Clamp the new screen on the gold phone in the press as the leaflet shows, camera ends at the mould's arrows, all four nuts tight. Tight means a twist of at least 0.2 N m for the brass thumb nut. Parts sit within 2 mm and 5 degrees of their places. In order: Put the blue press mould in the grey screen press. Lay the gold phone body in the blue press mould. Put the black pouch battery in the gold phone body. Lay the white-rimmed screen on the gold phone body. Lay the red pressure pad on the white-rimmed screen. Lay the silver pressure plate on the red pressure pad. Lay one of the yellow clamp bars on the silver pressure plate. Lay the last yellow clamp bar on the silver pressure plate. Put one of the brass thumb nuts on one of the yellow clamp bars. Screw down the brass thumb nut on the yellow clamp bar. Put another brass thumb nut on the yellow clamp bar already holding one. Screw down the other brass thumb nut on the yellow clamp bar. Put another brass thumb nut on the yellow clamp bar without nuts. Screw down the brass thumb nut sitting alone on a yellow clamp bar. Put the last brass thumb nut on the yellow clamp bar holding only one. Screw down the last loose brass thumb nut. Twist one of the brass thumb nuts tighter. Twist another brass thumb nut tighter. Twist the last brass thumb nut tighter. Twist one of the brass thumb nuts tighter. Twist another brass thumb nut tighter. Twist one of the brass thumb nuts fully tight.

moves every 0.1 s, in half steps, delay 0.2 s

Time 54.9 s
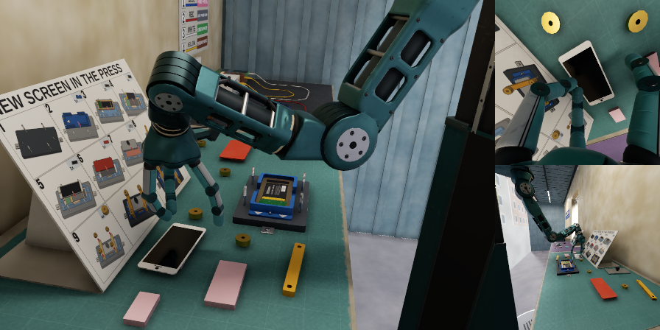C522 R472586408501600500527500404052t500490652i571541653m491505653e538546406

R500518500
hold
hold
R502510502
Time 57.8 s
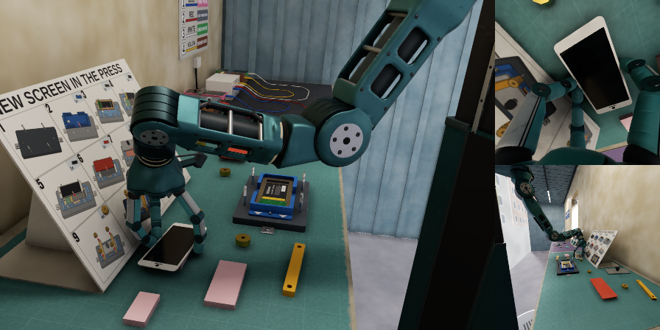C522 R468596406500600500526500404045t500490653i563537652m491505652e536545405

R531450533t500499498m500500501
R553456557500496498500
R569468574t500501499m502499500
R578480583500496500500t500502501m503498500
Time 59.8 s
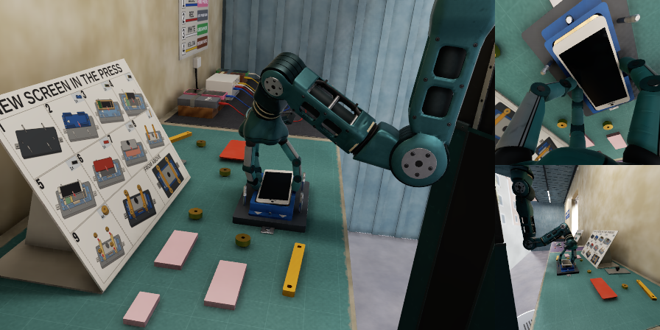C522 R513589453500600500535500406045t500490653i563536652m491505654e576557417

R500504502489500511500m498501500
R500508500t500501500m498501500
R500510500t500502500
R500510500t500503500
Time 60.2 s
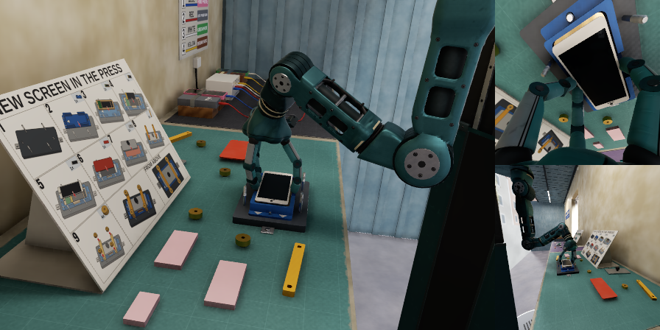C522 R512589454493600493535496407047t500489652i563536652m490506654e578557416

R500508500
Rt500499500m503498498
R500502500
Rt500498500
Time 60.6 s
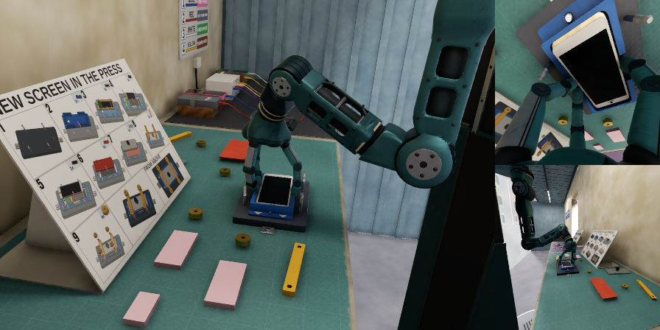C522 R513591453493600493536496407047t500491653i564537652m488507654e578557416

Rt500497500
Rt500497501m502499500
R498500504i495497501
Rt500499501m502499499
Rt500500501m503499499
Rt500501500m502499498
hold
Rt500500501i499499501
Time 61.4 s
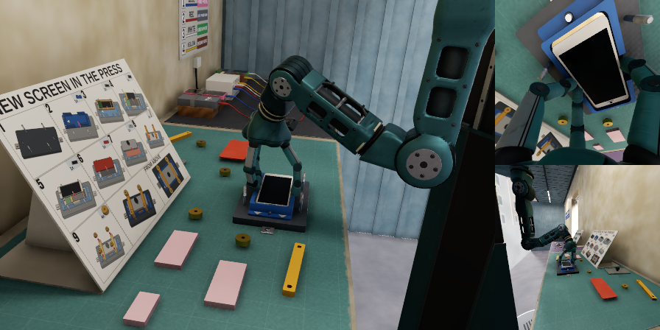C522 R512591454493600493536496407045t500490652i564537652m491505653e578557416

Rt500499501
Rt500498501m500500501
Rt500496501i498499501
Rt500495501
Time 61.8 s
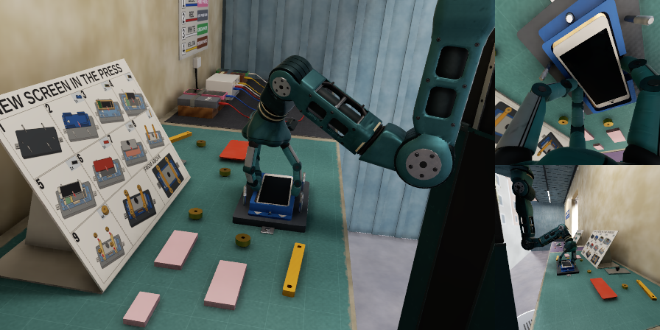C522 R512591454493600493536496407045t500491652i565537652m492505652e578557416

Ri498499501
Rt500495502
Ri498499501
Rt500496502
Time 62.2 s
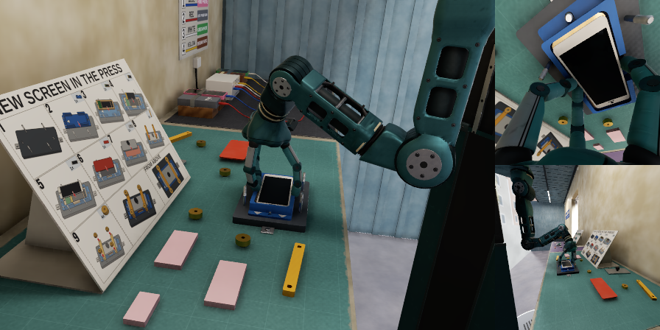C522 R512591454493600493536496407046t500490652i565537653m492505653e578557416

Rm499500500
Rm499501500
Rt500497502i499499501
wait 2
R498496502t500496502i500500501m501500500
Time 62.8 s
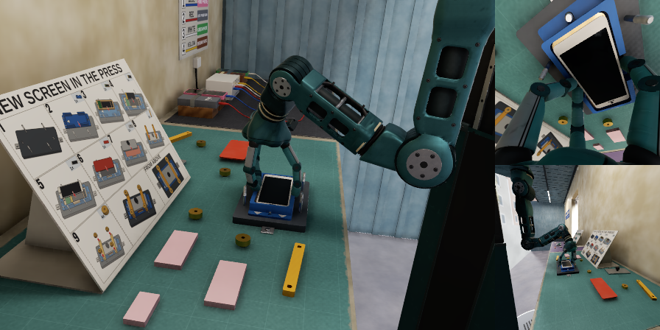C522 R512591454493600493536496407047t500490652i565538653m491505653e578557416

R500488502t500495501i501501500
R518484498504500496500t500496501i503502500
R538482495507500491500t500498500i504502499
R547488490509500491500t500501500
